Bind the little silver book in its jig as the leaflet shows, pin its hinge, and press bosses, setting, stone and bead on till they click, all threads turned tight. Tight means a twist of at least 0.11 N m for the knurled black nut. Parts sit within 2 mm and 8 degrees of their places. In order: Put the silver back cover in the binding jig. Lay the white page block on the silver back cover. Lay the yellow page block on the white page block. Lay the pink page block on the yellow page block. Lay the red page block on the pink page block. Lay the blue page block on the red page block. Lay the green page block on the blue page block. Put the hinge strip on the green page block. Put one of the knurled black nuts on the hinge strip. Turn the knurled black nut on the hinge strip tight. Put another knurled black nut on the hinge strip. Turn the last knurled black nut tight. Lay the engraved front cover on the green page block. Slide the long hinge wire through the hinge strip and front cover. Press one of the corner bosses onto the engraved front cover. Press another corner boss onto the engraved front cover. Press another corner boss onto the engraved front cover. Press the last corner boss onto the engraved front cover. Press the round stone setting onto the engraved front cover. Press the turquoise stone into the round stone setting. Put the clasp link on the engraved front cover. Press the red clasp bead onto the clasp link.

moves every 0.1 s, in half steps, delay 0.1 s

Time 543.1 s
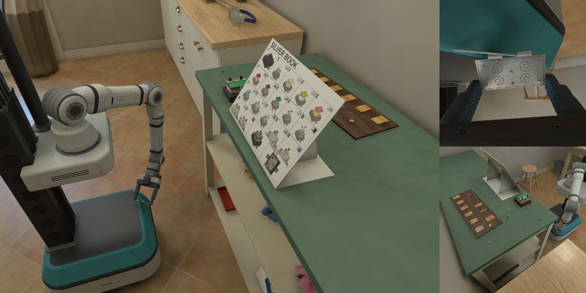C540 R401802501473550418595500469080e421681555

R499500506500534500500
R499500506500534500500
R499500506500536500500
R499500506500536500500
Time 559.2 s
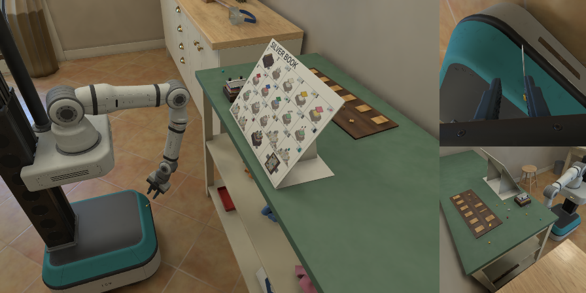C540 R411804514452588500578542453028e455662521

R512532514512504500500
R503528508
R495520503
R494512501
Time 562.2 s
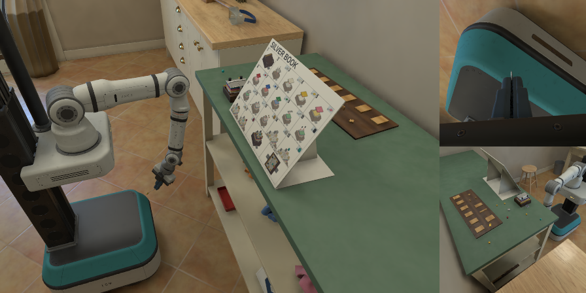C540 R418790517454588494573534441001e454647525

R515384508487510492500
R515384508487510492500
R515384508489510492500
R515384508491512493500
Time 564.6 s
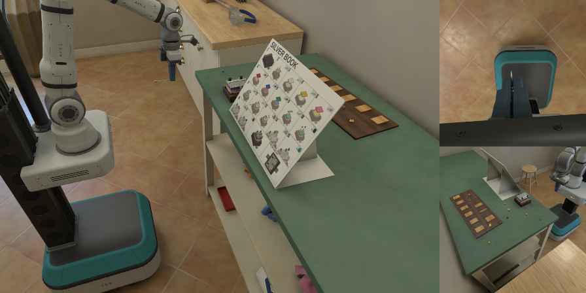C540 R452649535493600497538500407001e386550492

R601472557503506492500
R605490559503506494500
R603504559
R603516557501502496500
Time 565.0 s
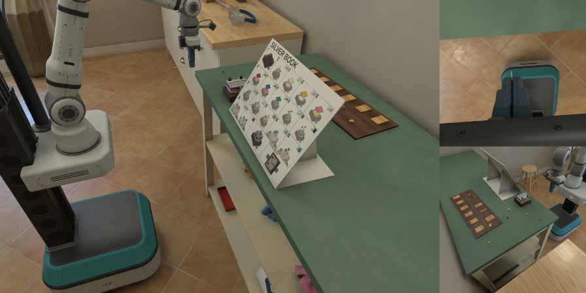C540 R472642546498600499533500406001e399555500

R601526557501502496500
R599534556
R593540554
R575556543
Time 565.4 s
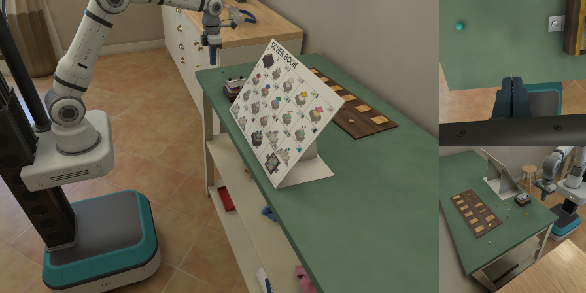C540 R493646558500600499531500405001e417567511

R552568530
R526568514
R510560503502500498500
R500542500
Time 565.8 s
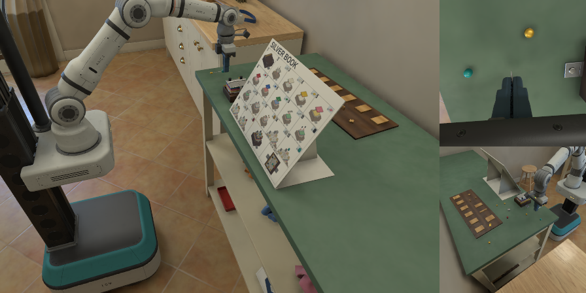C540 R505659565500600500531500405001e428580518

R498526500
R500514500
R500510500
hold
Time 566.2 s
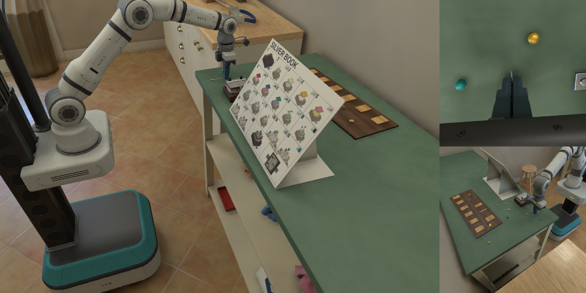C540 R505665565500600500531500405001e429581518

hold
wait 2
R500500500500500500521
hold
hold
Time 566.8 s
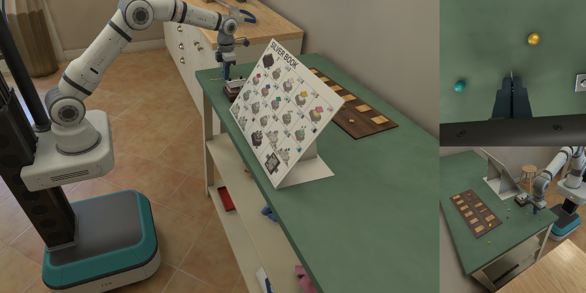C540 R505666565500600500531500405002e430581519

hold
hold
hold
R498500500
R488496496
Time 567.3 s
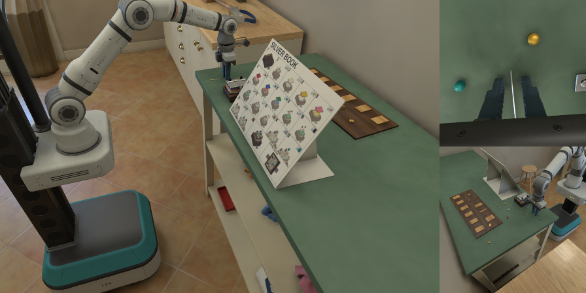C540 R505666565500600500531500405022e430581519

R477494493
R467494489
R462498486
R469502490
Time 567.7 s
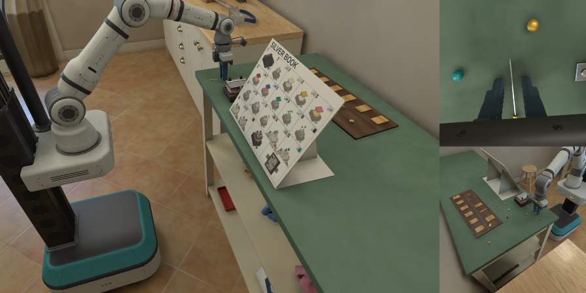C540 R501665564500600500531500405022e427578517

R482504495
R494504499
hold
hold
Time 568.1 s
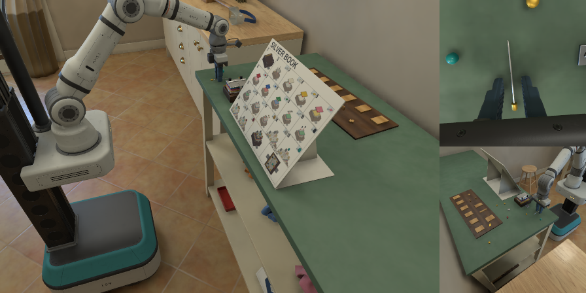C540 R497666563500600500531500405022e424574516

hold
R500500500500500500478
hold
hold
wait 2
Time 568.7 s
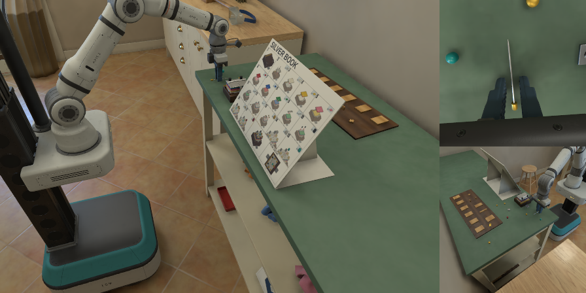C540 R497666563500600500531500405012e424574516

hold
R500496500
R500478498
R499454492
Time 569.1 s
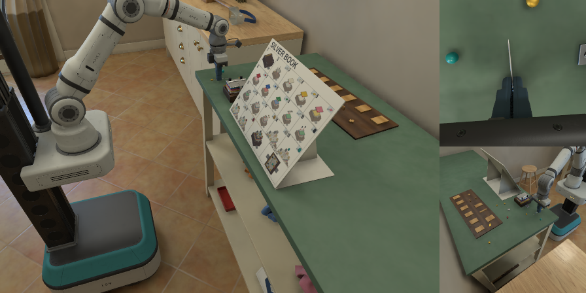C540 R497666563500600500531500405001e424574516

R497434465
R495426439500500498500
R493430424
R491442424
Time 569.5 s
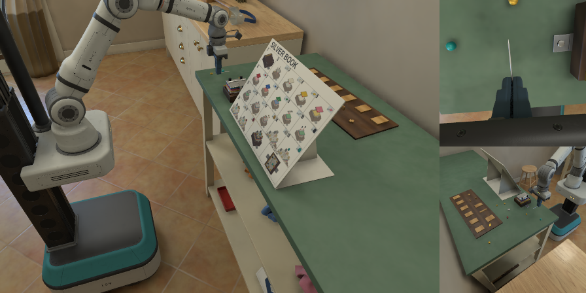C540 R496654556501600501531500405001e419569511

R493458420500500498500
R494468416
R492476412500500498500
R491486418500500498500
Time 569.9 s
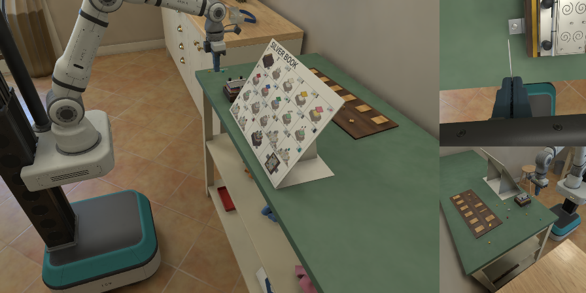C540 R494644539502600501531501405001e412561501

R492500440
R497514467
R500516488
R501510496
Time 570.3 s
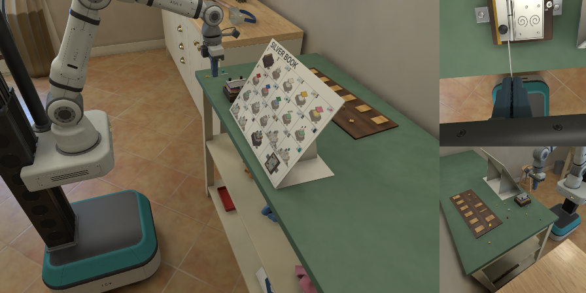C540 R493643526503600502531501405001e409558495

hold
hold
hold
hold
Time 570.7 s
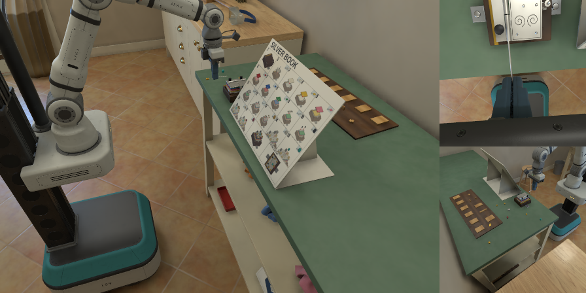C540 R493645526503600502531501405001e409558495

R490514499
R482528495
R484534496
R494530497
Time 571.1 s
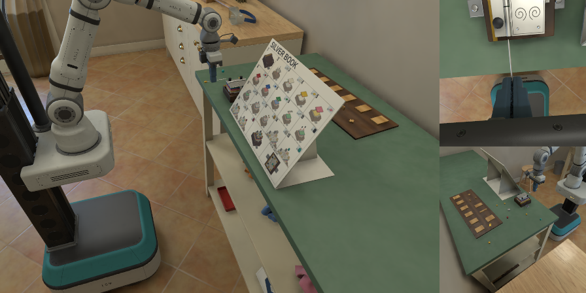C540 R491649525503600502531500405001e408558495

R500520500
R504508501
hold
hold
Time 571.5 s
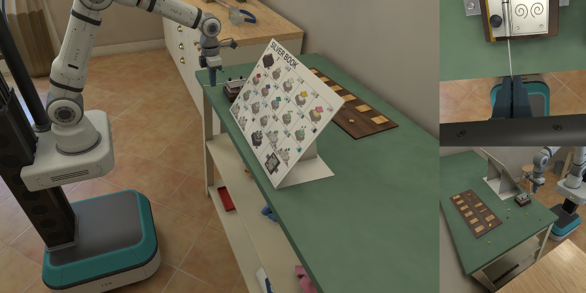C540 R491652525503600502531500405001e409558495

hold
R502498500
hold
R504500503
R504500503500500498500
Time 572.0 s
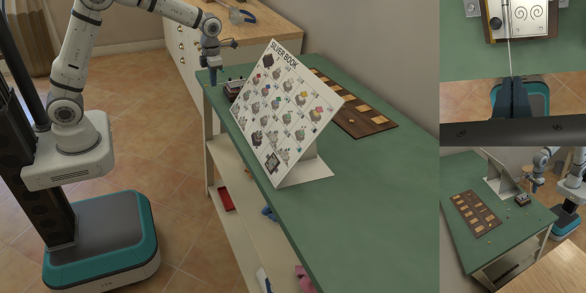C540 R492652525503600502531500405001e410558495

R506498503
R506498501
hold
hold
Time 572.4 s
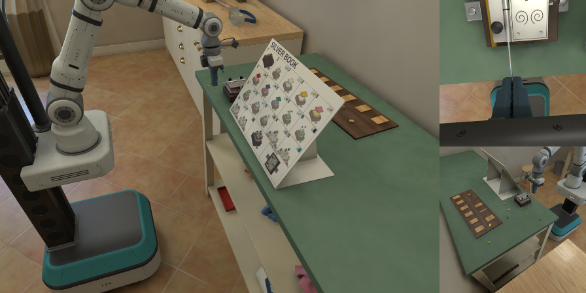C540 R493652526504600502531500405001e410559495

hold
R506498503
R514500504
R517500506
R519500507
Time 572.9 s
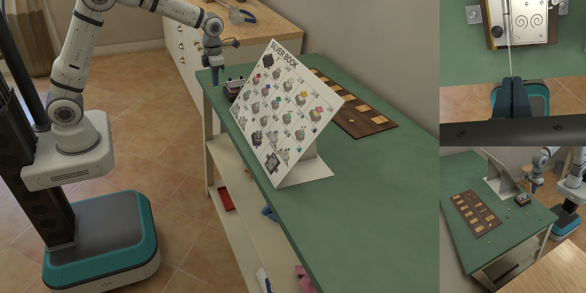C540 R494652526504600502531500405001e411559496

R519500507
R518500505
R518500505
R518500505
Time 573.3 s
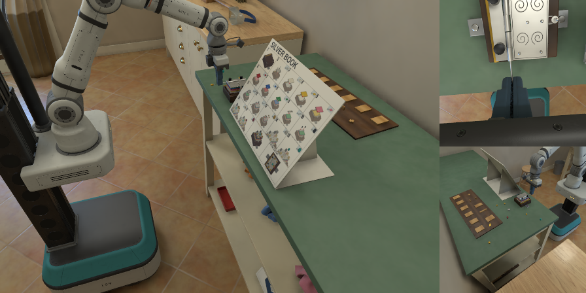C540 R498652527504600502531500405001e414561497

R517500506
R514500504
R508500503
hold
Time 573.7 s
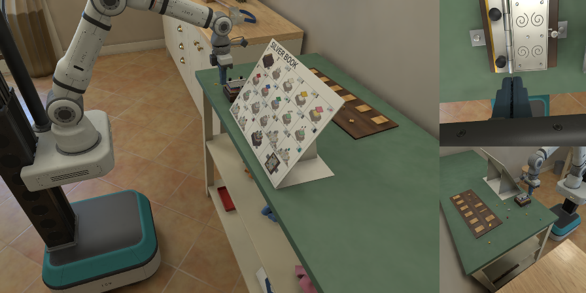C540 R502652528504600502531500405001e417563498

R500500500
hold
R500500500500500500515
hold
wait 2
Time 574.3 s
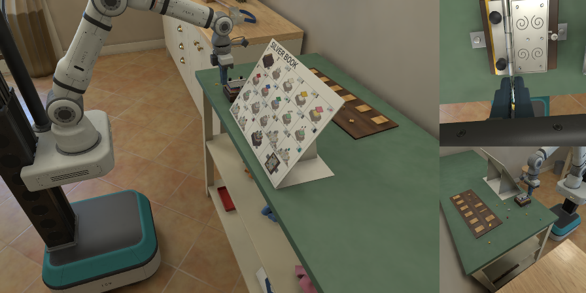C540 R502652529504600502531500405009e418564498

R496500499
R484500496
R469502490
R456504486
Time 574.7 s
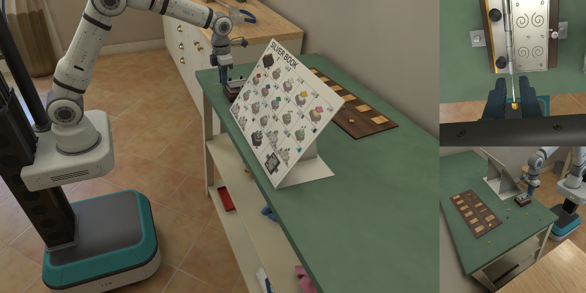C540 R501652528504600502531500405016e417563497

R452504485
R459502488
R471502492500502502500
R484502496
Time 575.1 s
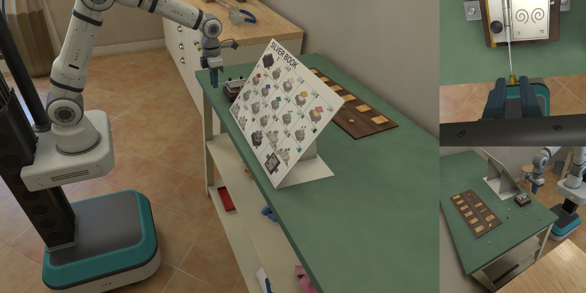C540 R492653525504600502531500405016e410558495

hold
hold
R500498498500500500484
hold
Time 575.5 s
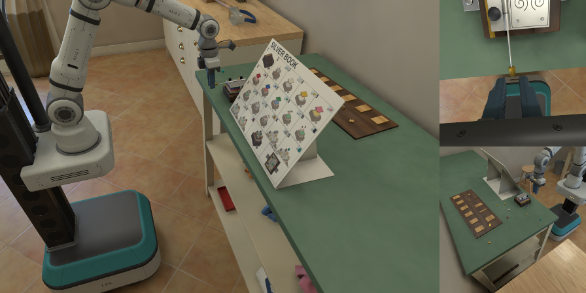C540 R490653525503600502530500405016e408558495

R500500500
hold
hold
hold
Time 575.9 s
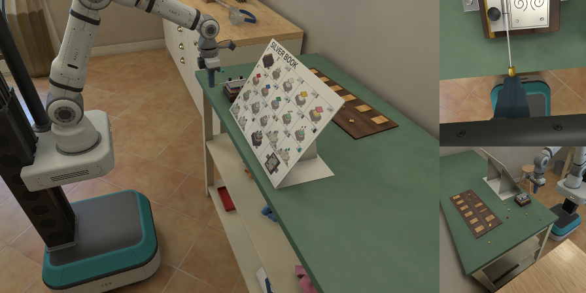C540 R490653525504600502530500405000e408558495

hold
R506500501
R512500504
R516500504
R517498506
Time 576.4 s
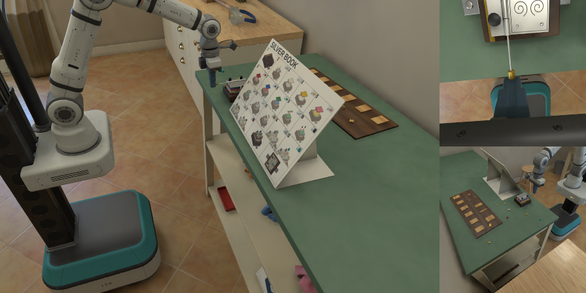C540 R491653525503600502530500405000e409558495

R519500507
R519500507
R520500505
R522500505
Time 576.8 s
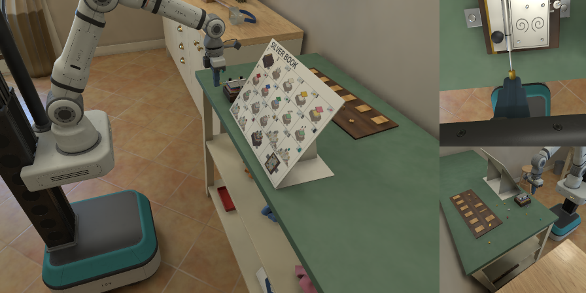C540 R495653527503600502530500405000e412560496

R519500507
R517500506
R514500504
R512500504
